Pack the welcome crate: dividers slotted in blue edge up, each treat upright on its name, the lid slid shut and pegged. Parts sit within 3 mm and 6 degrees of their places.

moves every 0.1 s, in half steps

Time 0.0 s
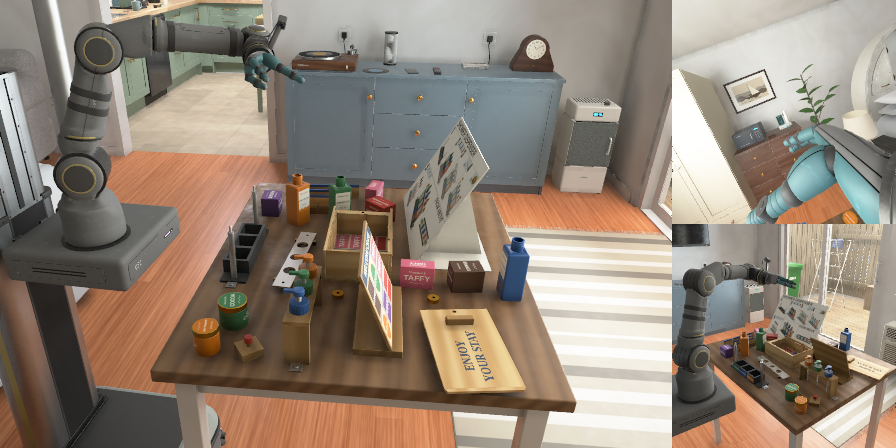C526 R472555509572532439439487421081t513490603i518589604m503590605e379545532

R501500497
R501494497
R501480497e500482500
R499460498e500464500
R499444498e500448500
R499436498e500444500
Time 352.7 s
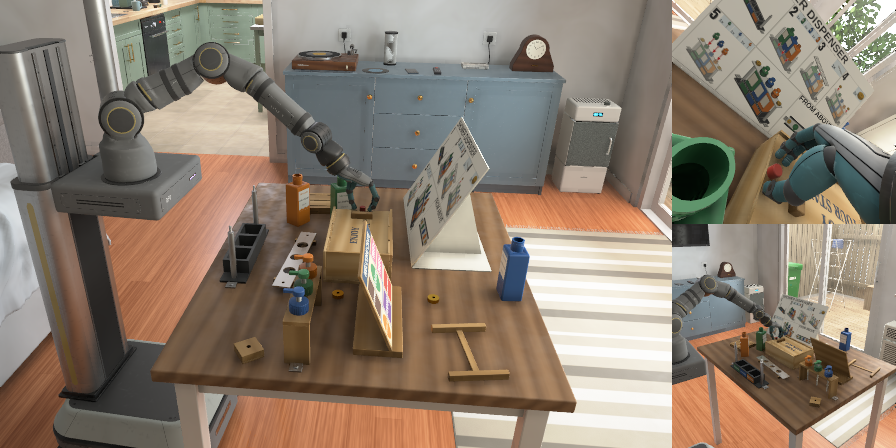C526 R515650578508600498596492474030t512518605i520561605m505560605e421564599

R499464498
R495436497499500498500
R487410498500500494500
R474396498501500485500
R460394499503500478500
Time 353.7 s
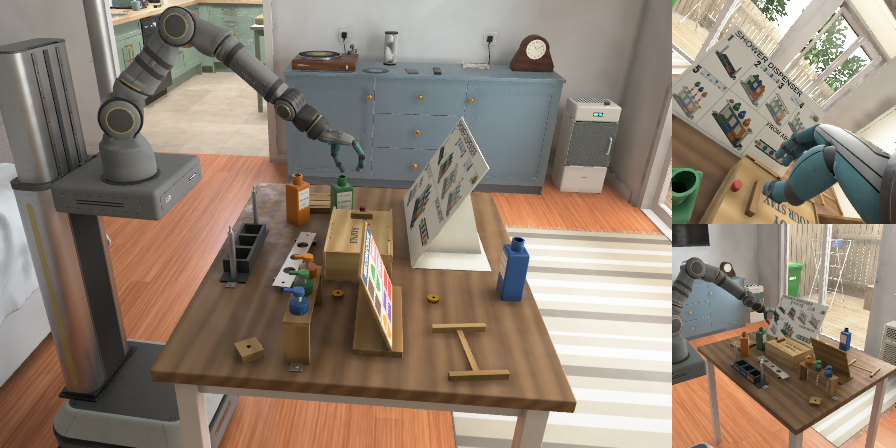C526 R506623578526597499593475474030t512518605i520561605m505560605e404542593

hold
hold
hold
hold
hold
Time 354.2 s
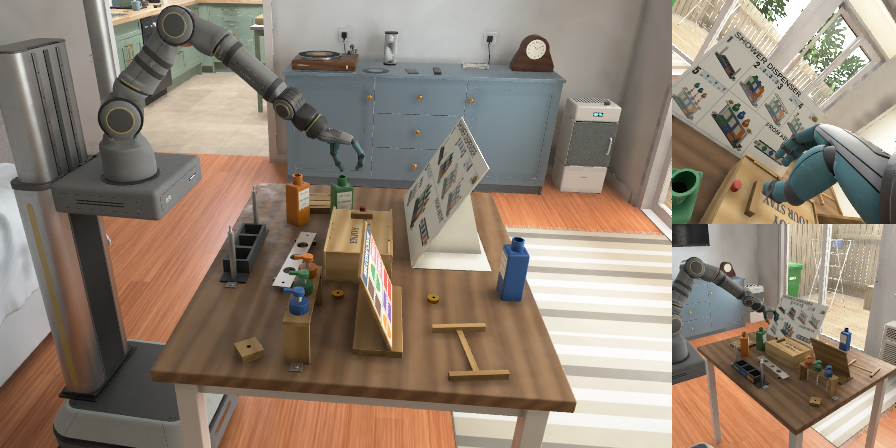C526 R506623578526597499593474474030t512518605i520561605m505560605e404542593

hold
hold
hold
hold
hold
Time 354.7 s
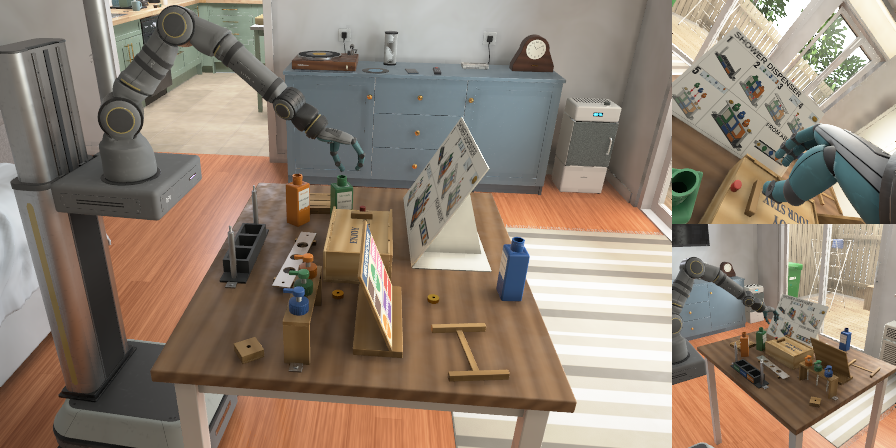C526 R506623578526597499593475474030t512518605i520561605m505560605e404542593

done
